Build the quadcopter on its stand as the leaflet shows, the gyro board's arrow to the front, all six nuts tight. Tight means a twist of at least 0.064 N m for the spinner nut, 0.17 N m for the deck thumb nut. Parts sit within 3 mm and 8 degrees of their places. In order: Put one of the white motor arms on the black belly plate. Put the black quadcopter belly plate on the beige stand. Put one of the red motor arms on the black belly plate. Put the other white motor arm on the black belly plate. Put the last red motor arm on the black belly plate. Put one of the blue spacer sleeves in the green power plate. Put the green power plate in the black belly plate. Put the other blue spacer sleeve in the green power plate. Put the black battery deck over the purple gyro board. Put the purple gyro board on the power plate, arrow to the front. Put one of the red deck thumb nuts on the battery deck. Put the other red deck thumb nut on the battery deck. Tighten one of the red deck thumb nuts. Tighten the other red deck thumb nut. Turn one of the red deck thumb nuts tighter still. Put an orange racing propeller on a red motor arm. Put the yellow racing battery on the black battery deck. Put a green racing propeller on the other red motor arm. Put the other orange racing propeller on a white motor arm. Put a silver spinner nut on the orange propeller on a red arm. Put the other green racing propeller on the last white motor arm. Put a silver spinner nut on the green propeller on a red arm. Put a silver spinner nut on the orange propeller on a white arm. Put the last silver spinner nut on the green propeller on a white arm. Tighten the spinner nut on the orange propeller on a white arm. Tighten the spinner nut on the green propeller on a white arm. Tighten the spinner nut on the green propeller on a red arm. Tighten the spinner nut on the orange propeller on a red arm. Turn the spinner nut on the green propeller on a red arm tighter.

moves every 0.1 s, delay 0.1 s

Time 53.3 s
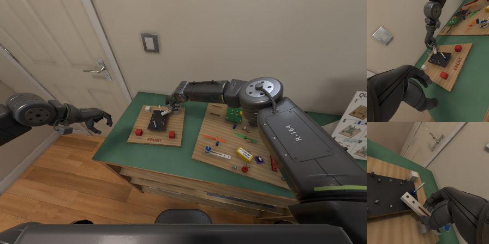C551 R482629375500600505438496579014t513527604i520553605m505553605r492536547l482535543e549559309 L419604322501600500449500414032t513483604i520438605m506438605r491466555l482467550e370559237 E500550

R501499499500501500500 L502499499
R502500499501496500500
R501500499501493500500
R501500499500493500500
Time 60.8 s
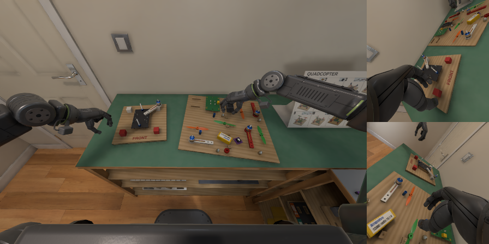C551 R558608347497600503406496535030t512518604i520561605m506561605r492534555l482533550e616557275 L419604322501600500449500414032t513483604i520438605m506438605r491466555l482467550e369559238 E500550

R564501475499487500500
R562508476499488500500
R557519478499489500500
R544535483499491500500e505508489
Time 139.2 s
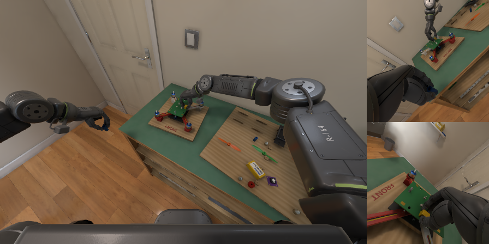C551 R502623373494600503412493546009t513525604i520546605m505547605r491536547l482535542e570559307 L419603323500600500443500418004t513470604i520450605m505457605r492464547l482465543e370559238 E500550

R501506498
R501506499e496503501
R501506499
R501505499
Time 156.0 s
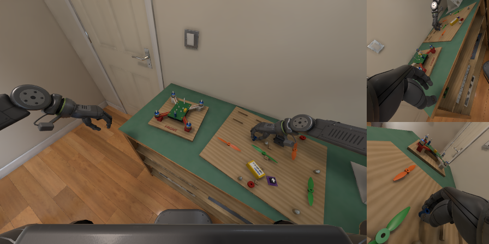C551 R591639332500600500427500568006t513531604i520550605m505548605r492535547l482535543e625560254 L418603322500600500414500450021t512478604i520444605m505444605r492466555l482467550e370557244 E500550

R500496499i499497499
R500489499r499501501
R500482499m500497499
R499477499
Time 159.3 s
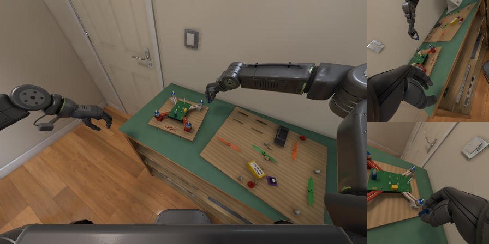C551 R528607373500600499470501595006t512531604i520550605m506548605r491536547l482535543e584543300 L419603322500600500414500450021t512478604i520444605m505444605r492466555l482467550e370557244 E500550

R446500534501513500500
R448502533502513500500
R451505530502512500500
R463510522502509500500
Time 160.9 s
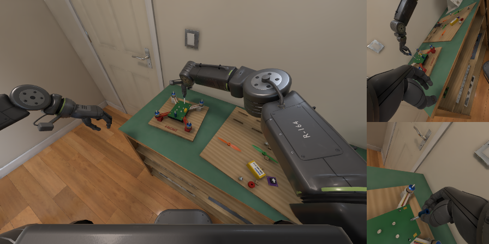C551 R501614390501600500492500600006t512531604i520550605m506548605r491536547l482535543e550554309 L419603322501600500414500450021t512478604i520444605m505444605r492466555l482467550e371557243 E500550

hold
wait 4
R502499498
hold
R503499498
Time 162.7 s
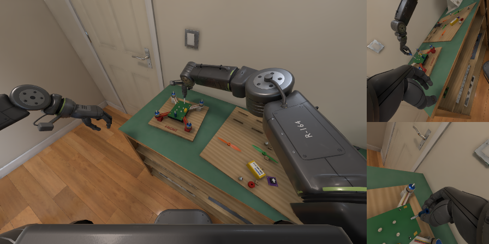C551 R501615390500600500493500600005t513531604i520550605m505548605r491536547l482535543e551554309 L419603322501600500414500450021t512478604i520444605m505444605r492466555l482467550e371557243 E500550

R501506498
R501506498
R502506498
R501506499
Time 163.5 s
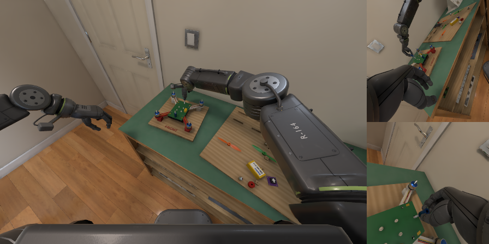C551 R501620390500600500492500600005t513531604i520550605m505548605r491536547l482535543e550557309 L419603322501600500414500450021t512478604i520444605m505444605r492466555l482467550e371557243 E500550

R501506498
R501506498
R501506498
R501506498
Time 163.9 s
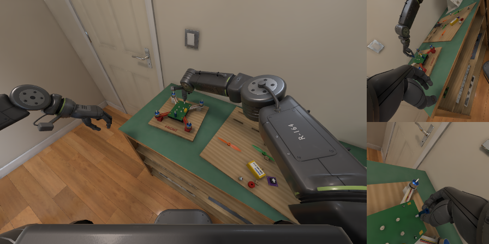C551 R501622389500600500492500600005t513531604i520550605m505548605r491536547l482535543e550558309 L419603322501600500414500450021t512478604i520444605m505444605r492466555l482467550e371557243 E500550

R501506499
R502506499
R502506499
R502506498
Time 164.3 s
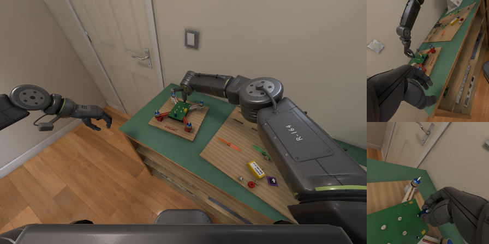C551 R501624390500600500492500600005t513531604i520550605m505548605r491536547l482535543e549560309 L419603322501600500414500450021t512478604i520444605m505444605r492466555l482467550e371557243 E500550

R501506498
R501505498
Ri498495498m500495498
hold
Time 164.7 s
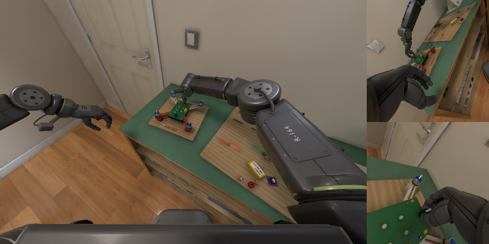C551 R501627389500600500492500600005t513531604i520550605m505548605r491536547l482535543e549561309 L419603322501600500414500450021t512478604i520444605m505444605r492466555l482467550e371557243 E500550

hold
Rt500505498i500497499m500498499
Rt500501500i501500500m500499500
Rt500499500i501501500m500501500
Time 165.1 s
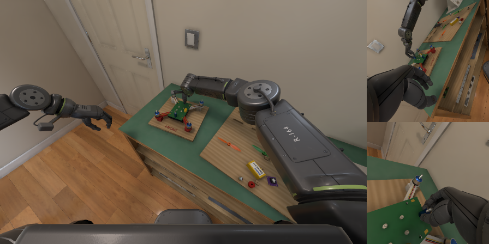C551 R501627389500600500492500600006t513530604i520550605m505548605r491536547l482535543e549561309 L419603322501600500414500450021t512478604i520444605m505444605r492466555l482467550e371557243 E500550

Rt500499500i500502500m500502500
Rt500498500i500502500m500503500
Rt500497500i500503500m500503500
Rt500493500i500506500m500506500r500500501l500499502
Ri500505500r501497503
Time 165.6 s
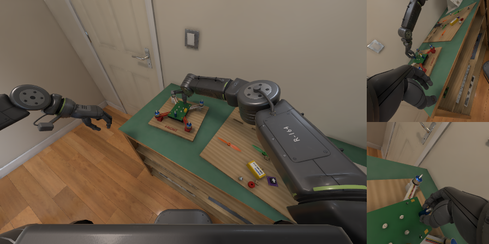C551 R501627389500600500492500600015t513526605i521554605m505553605r491536548l482535543e549561309 L419603322501600500414500450021t512478604i520444605m505444605r492466555l482467550e371557243 E500550

Ri499502501r500498505l501498504
Rr500499503l500499502
R501494499i500499500r500500502l501498503
R501484499r500500502
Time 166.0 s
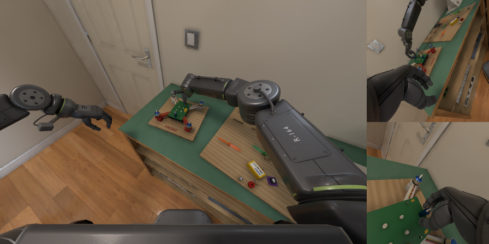C551 R501626389500600500492500600022t513522605i520556606m505556605r492534552l482533547e549561309 L419603322501600500414500450021t512478604i520444605m505444605r492466555l482467550e371557243 E500550

R501471498r500499502l501499502e502482500 Le501499502
R501457498r500500502
R501453498
R501459498r500500501l500501501
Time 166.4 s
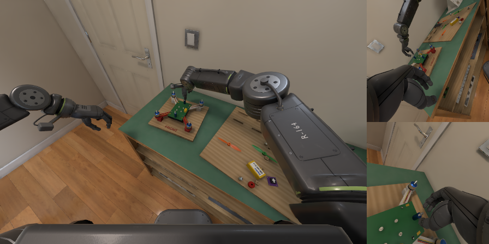C551 R501614389500600500492500600022t513522605i520556605m505556605r492533554l482532549e551553309 L419603322501600500414500450021t512478604i520444605m505444605r492466555l482467550e371557243 E500550

R501471498r500500501
R502484499
hold
hold
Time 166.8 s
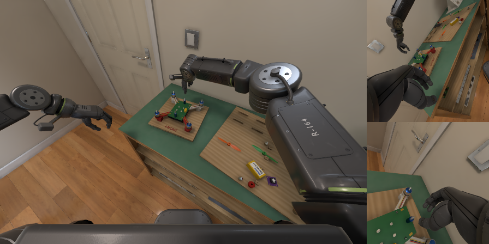C551 R501607389500600500492500600022t513522605i520556605m505556605r492533555l482533550e552550309 L419603322501600500414500450021t512478604i520444605m505444605r492466555l482467550e371557243 E500550

hold
hold
R511499494500498500500t500495500i500506500m500506500
R522499490500496500500t500489500i500511500m500511500
R538499484500493500500t500485500i500516500m500516500e545489494
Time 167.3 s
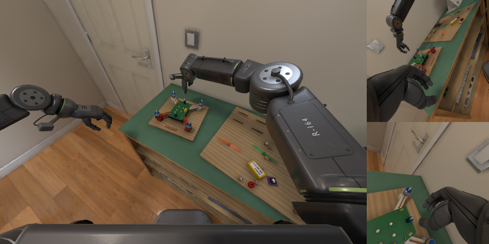C551 R503607389500600500491500600027t513519605i520559605m505559605r492533555l482533550e556549308 L419604322501600500414501450021t512478604i520444605m505444605r492466555l482467550e371557243 E500550

R550500478500491500500t500488500e557489490
R559500474500489500500e565490484
R563500472499489501500e566494479
R564499472499488501500e564497474
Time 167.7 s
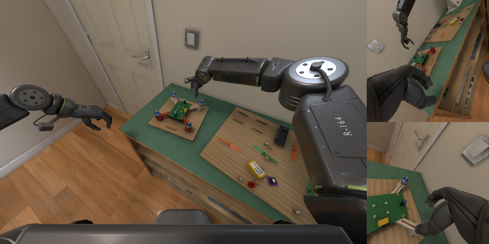C551 R522607381500600501479499598055t513506605i520573605m505573605r492533555l482533550e578545303 L419603322501600500414501450021t512478604i520444605m505444605r492466555l482467550e370557243 E500550

R564500472499488500500t500499500e559499471
R564499473499488500500
R565500473499488500500
R565500472499488500500
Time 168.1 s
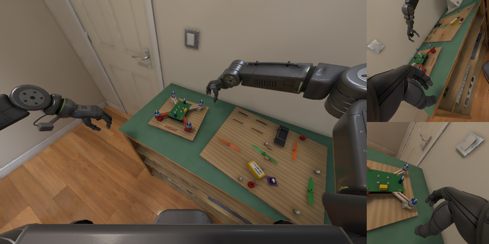C551 R541607373500600501467499594056t512505605i520573605m505573605r492533555l482533550e598545292 L419604322501600500414501450021t512478604i520444605m505444605r492466555l482467550e370557243 E500550

R565500472499488500500
R564500472499488500500
R564500473499489500500e534511460
R564500473499488500500e529510461
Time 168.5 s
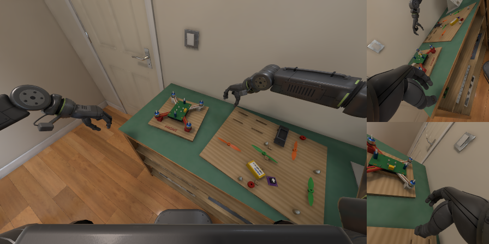C551 R563607364500600500454500589056t512505605i520573605m505573605r492533555l482533550e613549278 L418603322501600500414501450021t512478604i520444605m505444605r492466555l482467550e370557244 E500550

R564500473500488500500
R564500473500488500500
R564500472500488500500
R565500472499488500500
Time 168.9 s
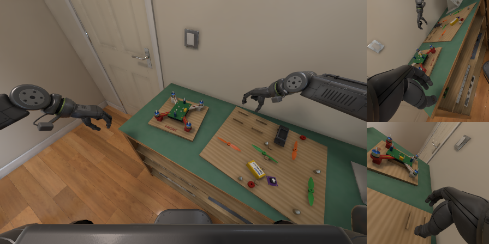C551 R585607355500600500442499581056t512505605i520573605m505573605r492533555l482533550e621553265 L418603322501600500414501450021t512478604i520444605m505444605r492466555l482467550e370557244 E500550

R565500473499488500500
R564499473499488500500
R563501473500489500500
R561508474500489499500e502503491
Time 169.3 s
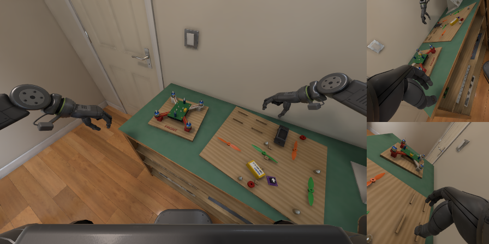C551 R607607346499600500431500572056t512505605i520573605m505573605r492533555l482533550e624556256 L418603322501600500414500450021t512478604i520444605m505444605r492466555l482467550e370557244 E500550

R557519475500490499500e501503498
R544534481500492499500
R530546487500494500500
R515545493
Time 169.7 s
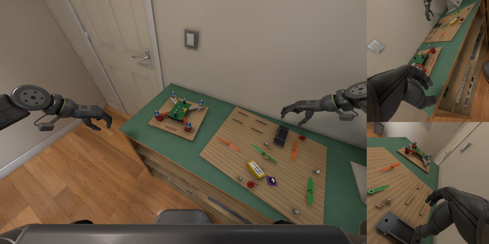C550 R626615338500600500423499564056t512505605i520573605m505573605r492533555l482533550e624559257 L418604323500600500414500450021t512478604i520444605m505444605r492466555l482467550e370557244 E500550

R506535497
R501520498500500499500
hold
hold
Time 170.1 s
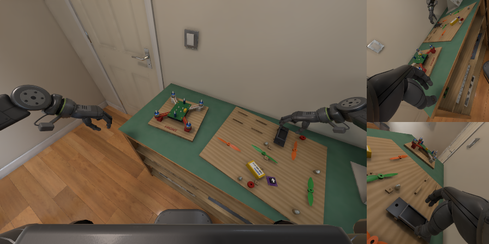C551 R628627337499600500422500563056t512505605i520573605m505573605r492533555l482533550e623562259 L418604322500600500414500450021t512478604i520444605m505444605r492466555l482467550e370557244 E500550

hold
hold
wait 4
R498499499
hold
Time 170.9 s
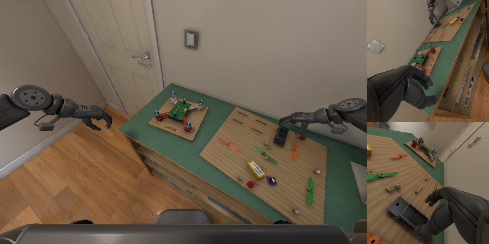C551 R628627337500600500422500563056t512505605i520573605m505573605r492533555l482533550e624562259 L418604322500600500414500450021t512478604i520444605m505444605r492466555l482467550e370557244 E500550

hold
hold
R499506499
R499513499500501500500
R499517500
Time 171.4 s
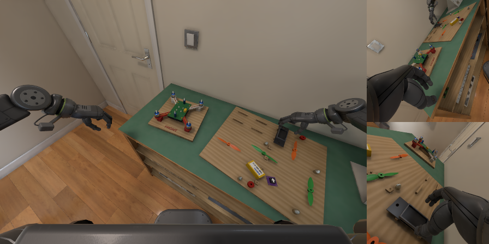C551 R628628337500600500422500563056t512505605i520573605m505573605r492533555l482533550e623562259 L418604322500600500414500450021t512478604i520444605m505444605r492466555l482467550e370557244 E500550

R499516499
R499515499
R499515499
R499514499
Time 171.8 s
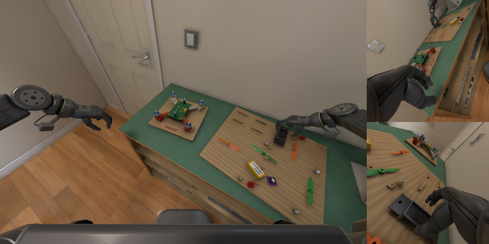C551 R627634337500600500423500563056t512505605i520573605m505573605r492533555l482533550e623565261 L418604322500600500414500450021t512478604i520444605m505444605r492466555l482467550e370557244 E500550

R500512499
R500508499
hold
hold
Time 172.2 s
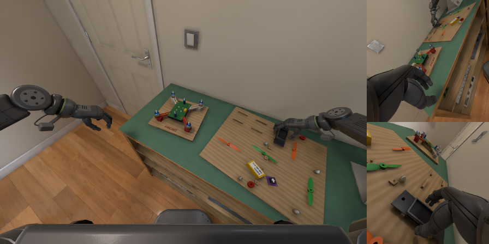C551 R627638337500600500423500563056t512505605i520573605m505573605r492533555l482533550e622566262 L418604322500600500414500450021t512478604i520444605m505444605r492466555l482467550e370557244 E500550

Rt500501500i500497500m500497500
Rt500507500i500491500m500492500
Rt500511500i500488500m500488500
Rt500510500i500495500m500495500
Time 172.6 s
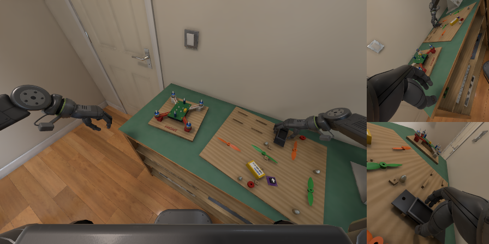C551 R627638337500600500423500563040t512511605i520564605m505565606r492533555l482533550e622566262 L418604322500600500414500450021t512478604i520444605m505444605r492466555l482467550e370557244 E500550

Rt500503500i500495500m500495500
Rt500502499i499498499m500498499
Rt501505499i499496500m500496499r500501498l500500499
Rt501507499r500500498l500500498
Rt501508499i500496500m500496499r500500497
Rt500509499r500500498l500500498
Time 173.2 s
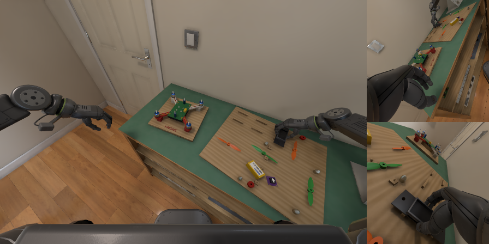C551 R627638337500600500423500563038t513512604i520563606m505563605r492534553l482533548e622566262 L418604322500600500414500450021t512478604i520444605m505444605r492466555l482467550e370557244 E500550

Ri500495499m500495499
Rt500510499i499494499r500501498l501501498
R500498499t501512499m500494499
R500492499t501513498i499493499r500500498l500501498
R500484499t501515498m500493499r500500498
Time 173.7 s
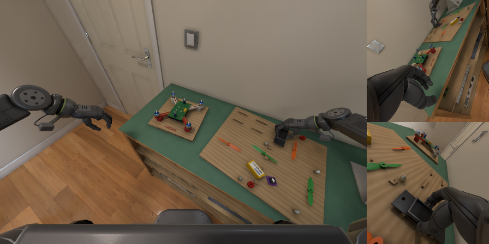C551 R628638337500600500423500563037t512513605i520562605m505562605r492534550l482534546e622566261 L418604322500600500414500450021t512478604i520444605m505444605r492466555l482467550e370557244 E500550

R500475499
R499467499i500492498r500501498l500501498
R498454499e505483490
R495444499500499500500
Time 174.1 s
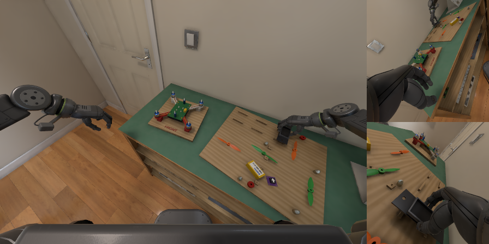C551 R627627337500600500423500563037t512513605i520562605m506562605r492535548l482535543e624562258 L418604322500600500414500450021t512478604i520444605m505444605r492466555l482467550e370557244 E500550

R482442497500496500500
R467448495500492500500i499493499r499501499
R450463494500488500500
R439479493499485500500
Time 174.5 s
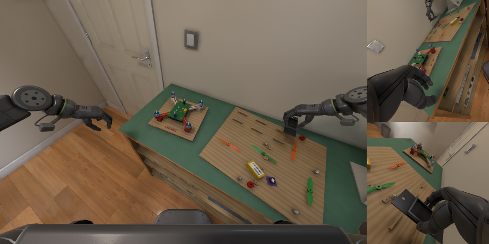C551 R620611337501600501419500559037t512513605i521562605m506562606r491536547l482535543e625558253 L418604322500600500414500450021t512478604i520444605m505444605r492466555l482467550e370557244 E500550

R433491493499483501500
R431497492499483501500
R431500492500483501500e496496512 Le500501501
R434500492500483501500e495496515
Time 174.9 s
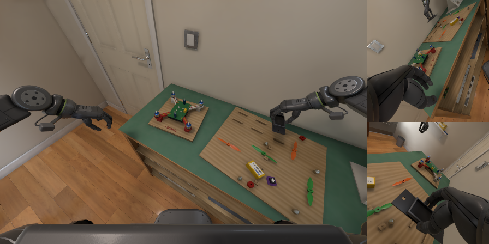C551 R595608334501600500408501540037t512513605i520562605m506562606r491536547l482535543e625557254 L418604322500600500414500450021t512478604i520444605m505444605r492466555l482467550e370557244 E500550

R445500493500486501500e494495517
R459499494500490501500
R476500496500494501500
hold
